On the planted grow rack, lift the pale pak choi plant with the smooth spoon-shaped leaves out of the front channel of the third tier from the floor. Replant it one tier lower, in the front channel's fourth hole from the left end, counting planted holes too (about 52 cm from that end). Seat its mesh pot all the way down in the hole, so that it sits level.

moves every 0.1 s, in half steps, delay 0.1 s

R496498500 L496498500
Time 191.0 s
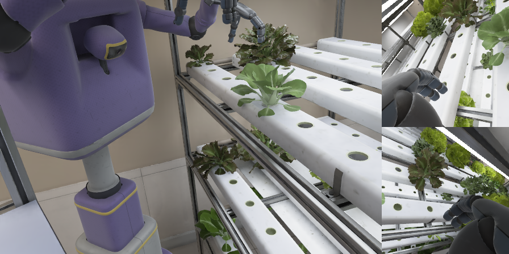C524 R503510396499600500588501452082t517489604i526592607m507592607e421501378 L538540506500600501412499548083t517511604i526408607m507408607e498534578

Lt500502499i500498499m500498499
Lt500508497i500492496m500492496
Lt499514492i500485491m500485491
Lt499516489i500484488m500484489
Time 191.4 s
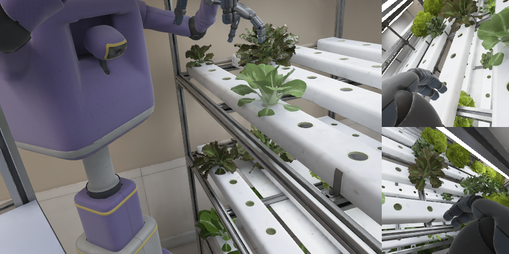C524 R503510396499600500587501452082t517489604i526592607m507592607e421501378 L538540506500600501412499548083t517513603i526406605m507406605e498534578

Lt499513489i500486489m500490492
Lm500492493
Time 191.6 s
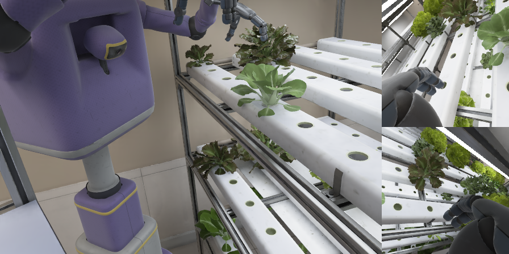C524 R503510396499600500587501452082t517489604i526592607m507592607e421501378 L538540506500600501412499548083t516523598i526395599m507395599e498534578

L497496499
Lt501502498
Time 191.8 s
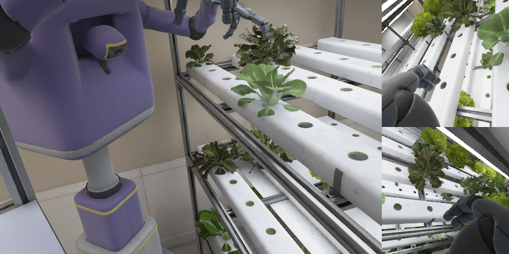C524 R503510396499600500587501452082t517489604i526592607m507592607e421501378 L538540506500600501412499548083t516529592i526389594m507389594e498534578

hold
R498500504 L500500484502500496500
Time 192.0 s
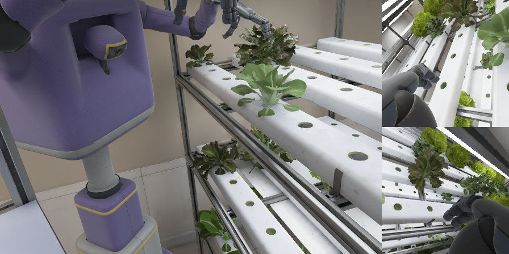C524 R503510396499600500587501452082t517489604i526592607m507592607e421501378 L538540505500600501412499548083t516530591i526387592m507387592e498534578

R500502507499502505500 L503504457508500493500
R502506511498504508500 L504506426512500489500
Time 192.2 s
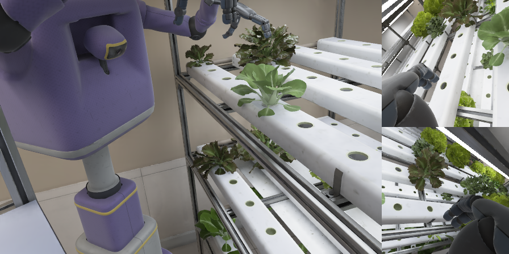C524 R503510396499600500587501452082t517489604i526592607m507592607e421501379 L539540504501600501412500548083t517531591i526387592m507387592e499534577

R503506510498504508500 L504506403515500482500
R500506507 L501504391512500477500
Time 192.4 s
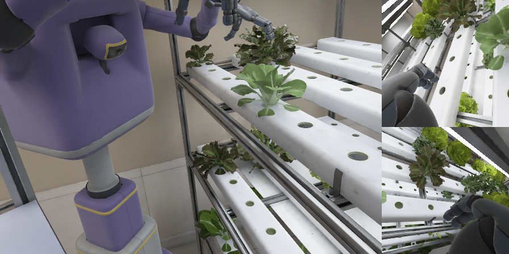C524 R504511397496600500587503450082t517489604i526592607m507592607e423501380 L539541497504600506413501548083t517531591i526387592m507387592e501534569

R498500504499502503500 L496502389506502474500
L489500393500506472500
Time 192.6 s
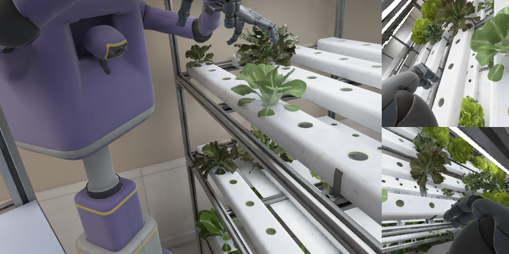C524 R504512398494600499586505449082t517489604i526592607m507592607e424500381 L541542486512599511413505549083t517531591i526387592m507387592e503534558

L486500395494510473500
L482498397488512475500
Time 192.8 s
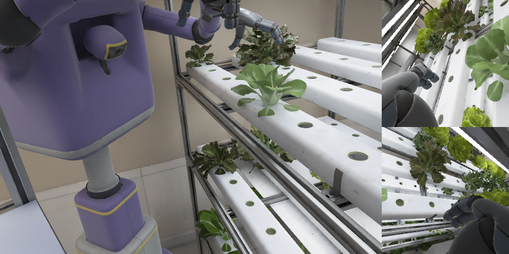C524 R504512398493600499586505449082t517489604i526592607m507592607e424500382 L540542474522597511415514550083t517531591i526387592m507387592e504534549

L475496397483516478500
L467490403476520482500e489510453
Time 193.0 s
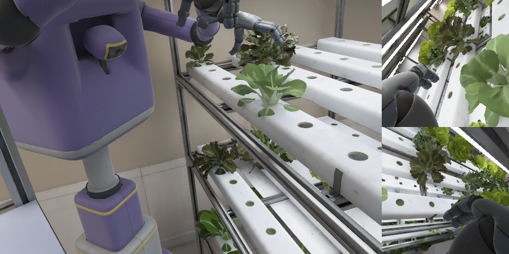C524 R504512398493600499586505449082t517489604i526592607m507592607e424500382 L539542462531595506419524553083t517531591i526387592m507387592e503536542

L462484414472524488500e489512469
L457480421472524491500e488514472
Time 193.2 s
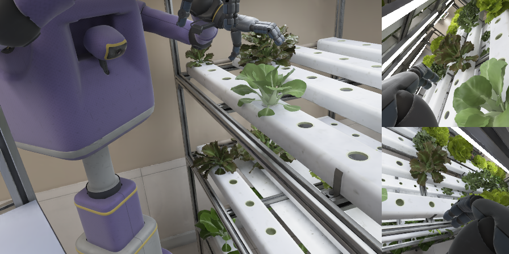C524 R504512398493600499586505449082t517489604i526592607m507592607e424500382 L536542451538592496425533557083t517531591i526387592m507387592e502537536

L454478429471524494500
L457480437469522495500
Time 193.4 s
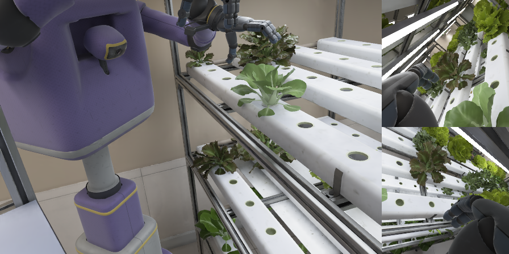C524 R504512398493600499586505449082t517489604i526592607m507592607e424500382 L532540442540590483431542559083t517531591i526387592m507387592e501538533

L462484441466520494500
L467492447465516492500
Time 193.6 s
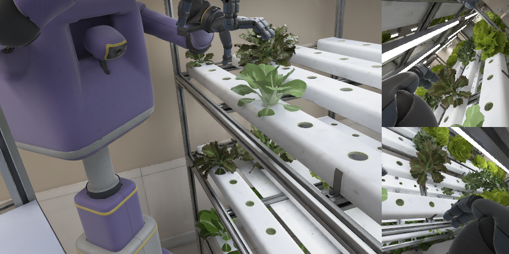C524 R504512398493600499586505449082t517489604i526592607m507592607e424500382 L527538434540587469437550560083t517531591i526387592m507387592e499540531

L472500452464514491500
L475508457465508488500
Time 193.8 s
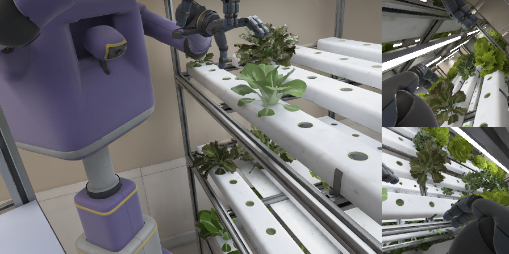C524 R504512398493600499586505449082t517489604i526592607m507592607e424500382 L524537428540581456442559556083t517531591i526387592m507387592e497544530

L476516463466500485500
L476524479467494482500
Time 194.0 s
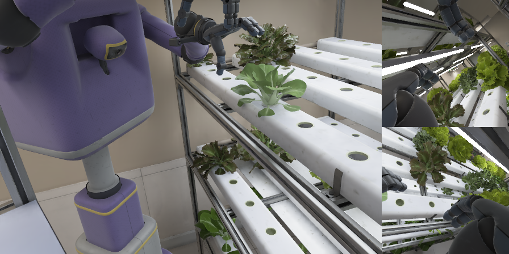C524 R504512398493600499586505449082t517489604i526592607m507592607e424500382 L521537422541573445447568550083t517531591i526387592m507387592e493549528

L475528496469488479500e442564496
L474532515475482477500
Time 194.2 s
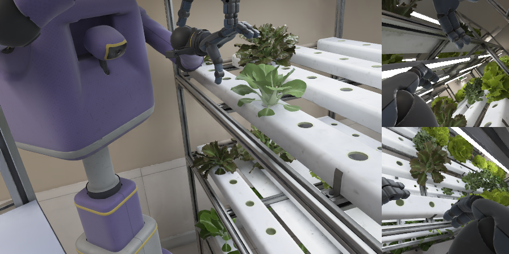C524 R504512398493600499586505449082t517489604i526592607m507592607e424500382 L519540419546563438450577540083t517531591i526387592m507387592e487556527

L471534530480478477500
L470534545484474477500
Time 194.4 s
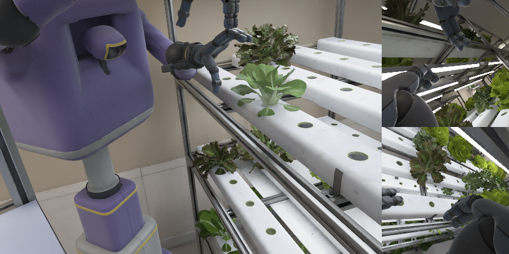C524 R504512398493600499586505449082t517489604i526592607m507592607e424500382 L516543420555553435455584530083t517531591i526387592m507387592e481563527

L471532554489470476500
L472530560493468476500
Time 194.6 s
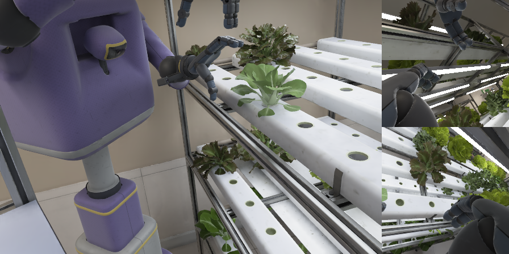C524 R504512398493600499586505449082t517489604i526592607m507592607e424500382 L514547424565544438459589521083t517531591i526387592m507387592e474569529

L472530567496468477500
L481532571498470476500
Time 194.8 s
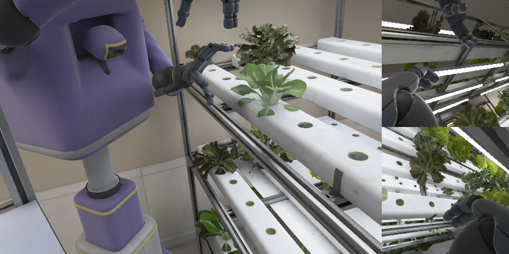C524 R504512398493600499586505449082t517489604i526592607m507592607e424500382 L511551431575537445465593514083t517531591i526387592m507387592e468573532

L495536572499470475500e486512536
L523534547501476478500
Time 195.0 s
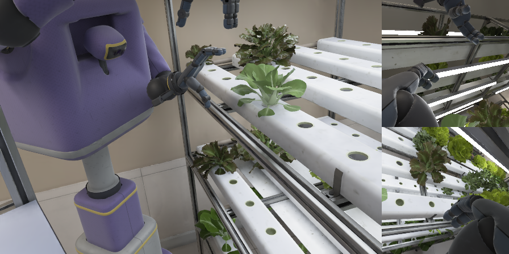C524 R504512398493600499586505449082t517489604i526592607m507592607e424500382 L509554438583530453472595510083t517531591i526387592m507387592e464576536

L554526513502486487500
L563514489
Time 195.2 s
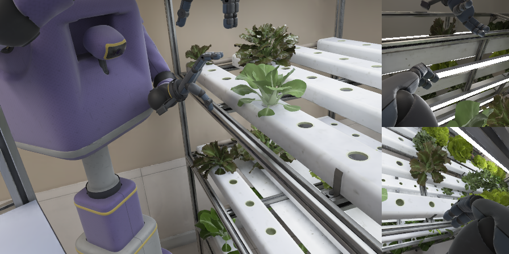C524 R504512398493600499586505449082t517489604i526592607m507592607e424500382 L511558444589522461479597508083t517531591i526387592m507387592e464576539

L550504483500498500500
L526498489
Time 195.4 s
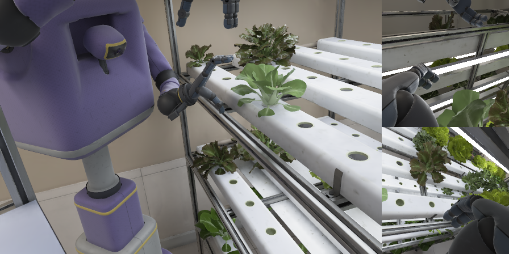C524 R504512398493600499586505449082t517489604i526592607m507592607e424500382 L518560443591521463481598508083t517531591i526387592m507387592e467575537

L508496498
hold
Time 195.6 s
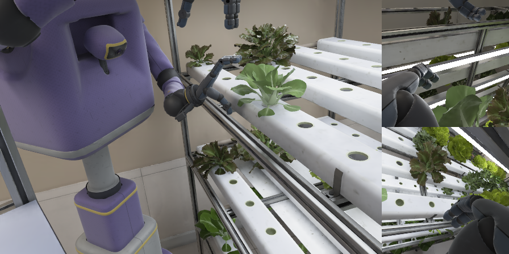C524 R504512398493600499586505449082t517489604i526592607m507592607e424500382 L522560441591521464481598508083t517531591i526387592m507387592e468574535

hold
hold
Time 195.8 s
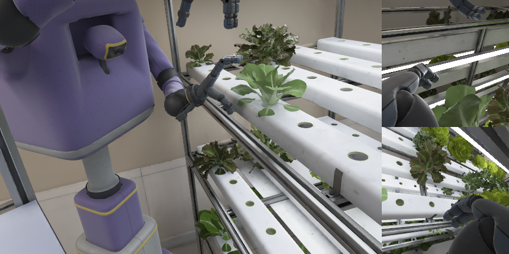C524 R504512398493600499586505449082t517489604i526592607m507592607e424500382 L522560441591521464480598508083t517531591i526387592m507387592e468574535

hold
hold
R496496505 L495496503
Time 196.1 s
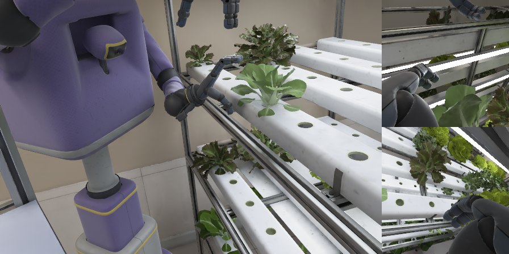C524 R504512398493600499586505449082t517489604i526592607m507592607e424500382 L522560441591521464480598508083t517531591i526387592m507387592e468574535

hold
L498496504
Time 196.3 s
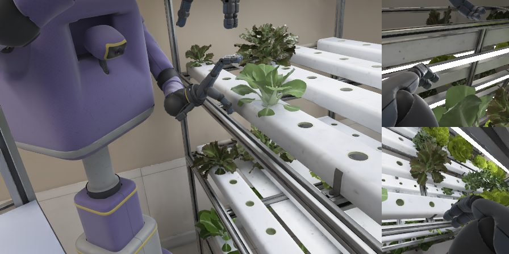C524 R504512398493600499586505449082t517489604i526592607m507592607e424500382 L522560441591521464480598508083t517531591i526387592m507387592e468574535

R497496502
hold
hold
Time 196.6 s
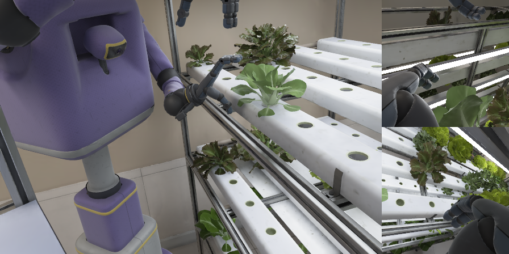C524 R504512398493600499586505449082t517489604i526592607m507592607e424500382 L522560442591521464480598508083t517531591i526387592m507387592e468574535

L504500500
L512502497
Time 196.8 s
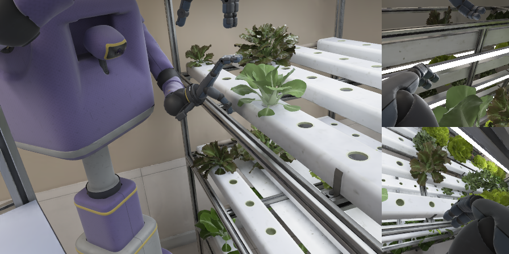C524 R504512398493600499586505449082t517489604i526592607m507592607e424500382 L522560441591521464480598508083t517531591i526387592m507387592e468574535

L519502493499500498500
L523502491
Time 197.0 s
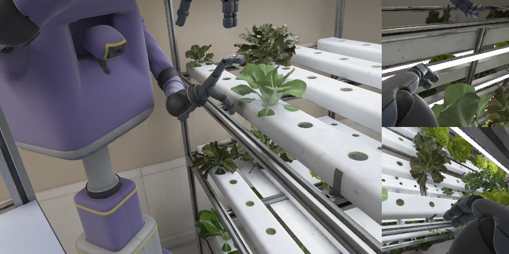C524 R504512398493600499586505449082t517489604i526592607m507592607e424500382 L524561441591521464481598508083t517531591i526387592m507387592e469573534

L519500493
L511496496
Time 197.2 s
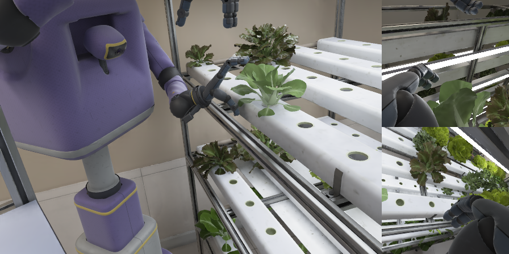C524 R504512398493600499586505449082t517489604i526592607m507592607e424500382 L527561440591520464481598507083t517531591i526387592m507387592e470572533

L504496500
hold
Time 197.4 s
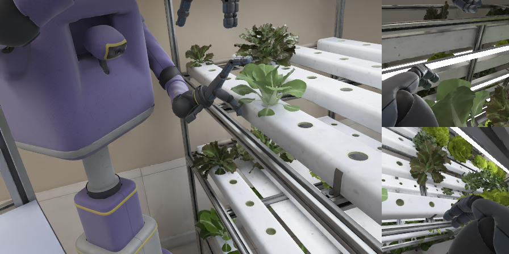C524 R504512398493600499586505449082t517489604i526592607m507592607e424500382 L528561439591520464481598507083t517531591i526387592m507387592e471572532

hold
Lt500499500i500501501m500501501
Lt500494506i500512509m500512509
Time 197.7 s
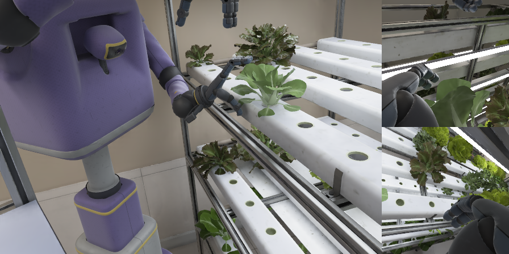C524 R504512398493600499586505449082t517489604i526592607m507592607e424500382 L528561439591520464481598507083t517531591i526387592m507387592e471572532

Lt500489509
Li500512509m500512509
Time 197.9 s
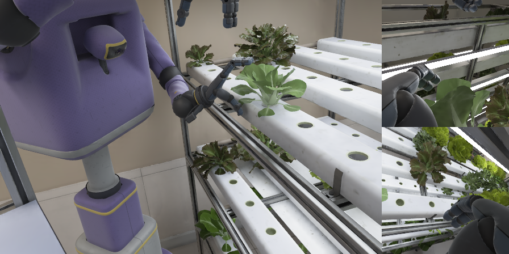C524 R504512398493600499586505449082t517489604i526592607m507592607e424500382 L528561439591520464481598507083t517528593i526393597m507393597e471572532

Lt500493505i500512508m500512508
Lt500500501i500512506m500512506
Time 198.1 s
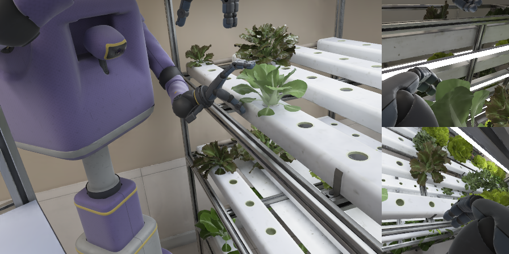C524 R504512398493600499586505449082t517489604i526592607m507592607e424500382 L528561439591521464481598508083t517522598i526399602m507399602e471572532

Lt500506495i500501500m500501500
Lt499503496i500502499m500500498
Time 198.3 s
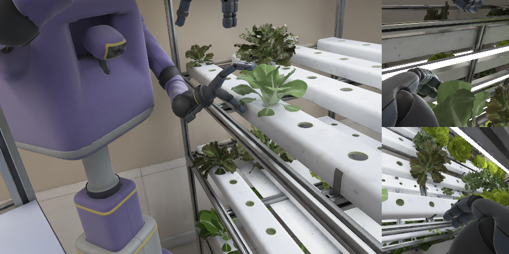C524 R504512398493600499586505449082t517489604i526592607m507592607e424500382 L527561439591520464481598507083t518522599i526404605m507404605e471572532

Lt499499499i500503500m500500499
Lt500495502i500506501m500503500
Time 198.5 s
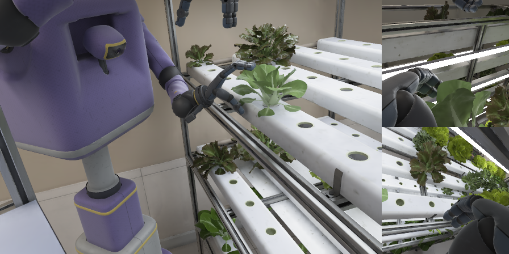C524 R504512398493600499586505449082t517489604i526592607m507592607e424500382 L528561439591520464481598507083t517526595i526402603m507402603e471572532

hold
Lt500495503i500508503m500505502
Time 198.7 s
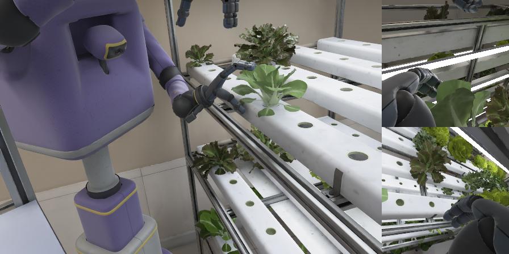C524 R504512398493600499586505449082t517489604i526592607m507592607e424500382 L528561439591520464481598507083t517522597i526404603m507404603e471571532

Lt500495503i500508503
Li500508503m500504502
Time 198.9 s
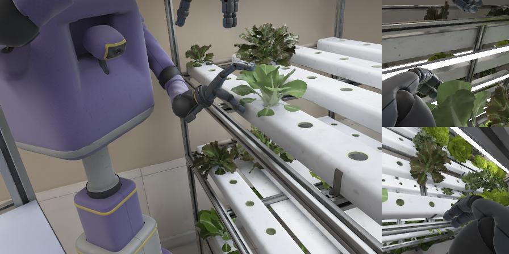C524 R504512398493600499586505449082t517489604i526592607m507592607e424500382 L528561439591520464481598507083t518520598i526405604m507405604e471572532

Lt499495502i500509503m500505502
Lt499495502i500509503m500505502
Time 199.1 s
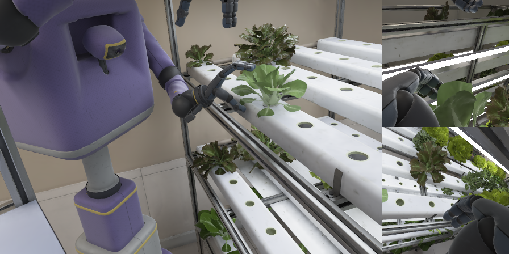C524 R504512398493600499586505449082t517489604i526592607m507592607e424500382 L527561439591520464481598507083t518518600i526406605m507406605e471571532

L501502502t499495502i500509503m500506502
hold
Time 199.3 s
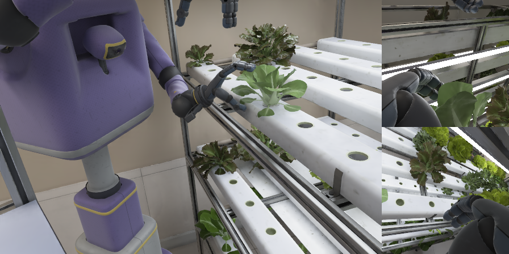C524 R504512398493600499586505449082t517489604i526592607m507592607e424500382 L527560439591520463481598507083t518516601i526407606m507407606e471571532

Li500509502
hold
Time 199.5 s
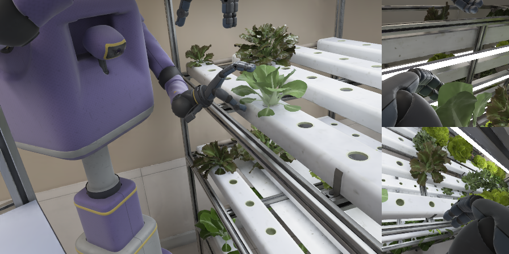C524 R504512398493600499586505449082t517489604i526592607m507592607e424500382 L527560439591520464481598507083t518515601i526408606m507408606e471572531

L502494503
L502484503
L501468502
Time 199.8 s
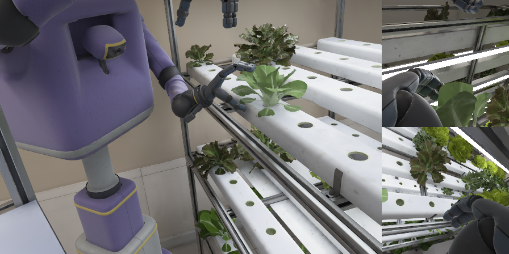C524 R504512398493600499586505449082t517489604i526592607m507592607e424500382 L527560439591520464481598507083t519515601i526408606m507408606e471572532

L499448503
L490432503502502499500
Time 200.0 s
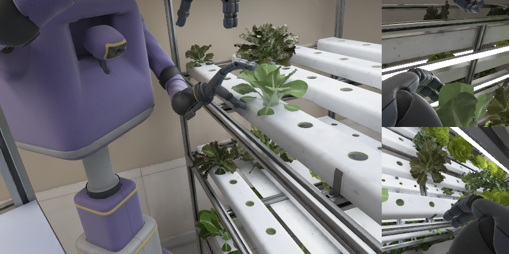C524 R504512398493600499586505449082t517489604i526592607m507592607e424500382 L528558439591521464480598508083t518517601i526409607m507409607e471571532

L479420503502506499500
L452432505499512498500
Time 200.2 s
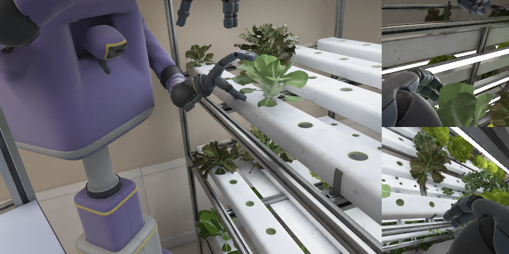C524 R504512398493600499586505449082t517489604i526592607m507592607e424500382 L527551439591521463481598508083t518517601i526409607m507409607e472571532

L421462507499522498500
L401492509500528500500e487516542
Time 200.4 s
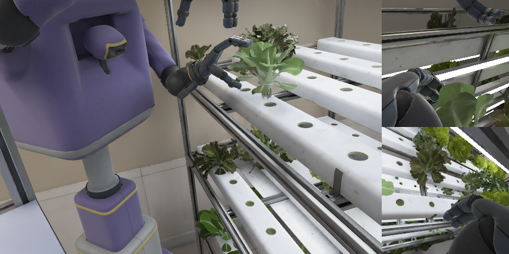C524 R504512398493600499586505449082t517489604i526592607m507592607e424500382 L523543439589521460481598509083t518517601i526409607m507409607e472571533

L395504510499530498500e488516544
L397516509499528498500e484516540
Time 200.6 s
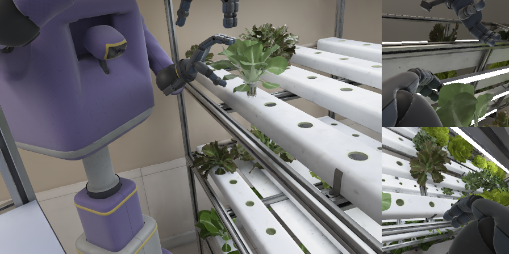C524 R504512398493600499586505449082t517489604i526592607m507592607e424500382 L513542439584521451482598511083t518517601i526409607m507409607e470573538

L402532506500526500500
L411548505500522500500
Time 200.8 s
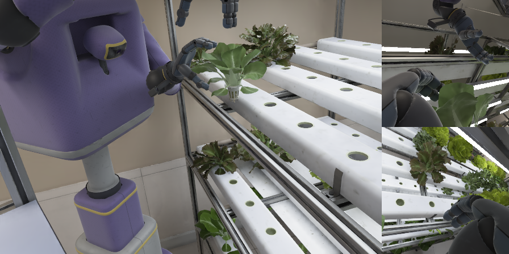C524 R504512398493600499586505449082t517489604i526592607m507592607e424500382 L501544440579521442484598512083t518517601i526409607m507409607e468575542

L417562504499520498500
L422570506499518498500
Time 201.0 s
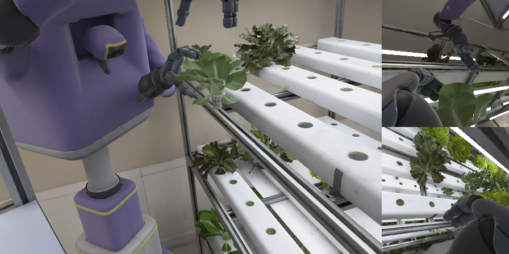C524 R504512398493600499586505449082t517489604i526592607m507592607e424500382 L491549440573521436484598514083t518517601i526409607m507409607e465577546

L428576507500516500500
L444568511500514500500
